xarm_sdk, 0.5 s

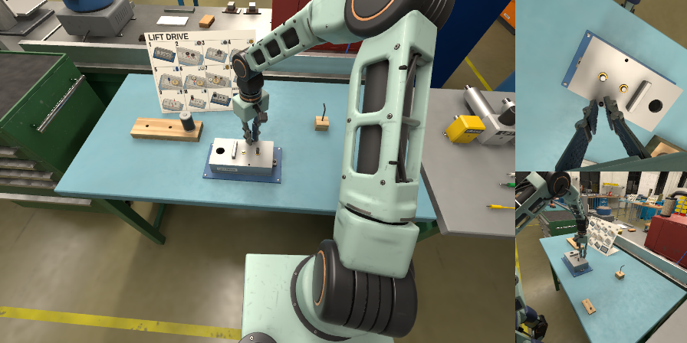R 519 171 88, 0 0 -100, -66 75 0, 17. Base. Camera -11 136 693, 54 2 -84, 3 -100 0
arm.set_servo_cartesian([519.4, 171.4, 87.8, -180.0, 0.0, -138.7])
arm.set_gripper_position(104)
base.move(0.0, 0.0, 0.0)

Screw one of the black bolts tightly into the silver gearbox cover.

arm.set_servo_cartesian([519.8, 171.1, 86.7, -180.0, 0.0, -74.6])
base.move(0.3, 0.0, 0.0)
